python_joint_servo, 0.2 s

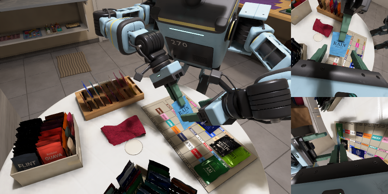R joints 132 10 -88 83 95 -49 91, 582 146 182, 21 67 -71, -22 -67 -71, 5. L joints 118 39 -62 68 120 -97 -72, 600 200 189, -21 -68 -70, -95 30 0, 76. Torso joints 254. Base. Camera 991 267 570, -64 -39 -66, -52 85 0
right.servo_j([2.308, 0.170, -1.535, 1.440, 1.663, -0.853, 1.589])
right.gripper.move(0.005)
left.servo_j([2.066, 0.675, -1.090, 1.180, 2.101, -1.702, -1.252])
left.gripper.move(0.076)
torso.move(0.254)
base.move(0.000, 0.000, 0.000)

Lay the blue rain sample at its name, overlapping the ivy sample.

right.gripper.move(0.006)
left.servo_j([2.030, 0.669, -1.091, 1.211, 2.094, -1.672, -1.248])
